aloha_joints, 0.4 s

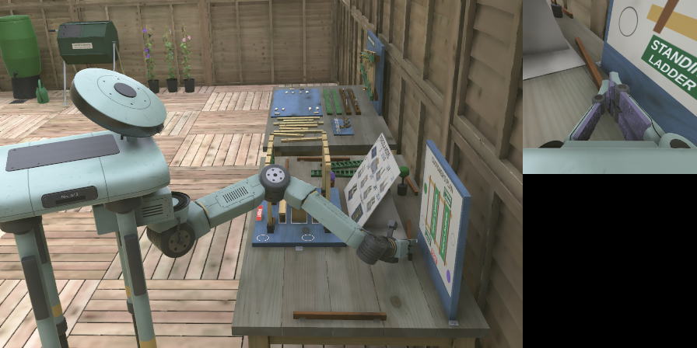R joints -14 103 119 82 143 76 -124, 978 -119 44, 85 38 -38, 47 -86 19, 0. Torso joints 615. Base. Camera 10 -1353 962, 32 86 -39, 93 -37 -4
[-0.251, 1.804, 2.070, 1.433, 2.497, 1.320, -2.159, 0.00, 0.615, 0.000, 0.000, 0.000]

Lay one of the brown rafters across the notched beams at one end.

[-0.177, 1.805, 1.933, 1.415, 2.224, 1.418, -2.090, 0.00, 0.616, 0.000, 0.000, 0.000]
